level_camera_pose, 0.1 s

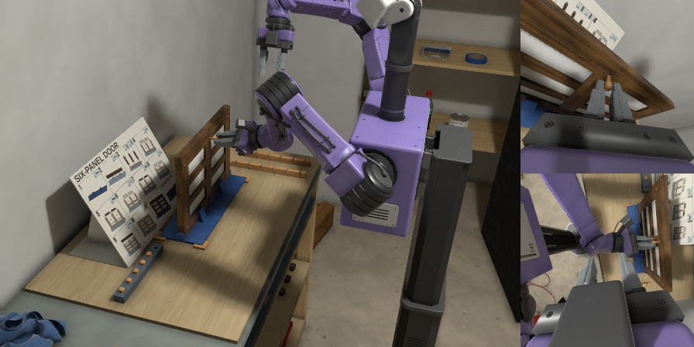R 46 578 1590, -10 94 -32, -96 -1 29, 40. L -99 810 1633, -83 32 45, 26 -50 83, 14. Base. Camera 1924, 1 49 87, 100 -3 0
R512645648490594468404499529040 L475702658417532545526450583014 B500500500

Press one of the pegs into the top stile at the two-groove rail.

R511645647490594468404500529040 L473703659416532545526450583000
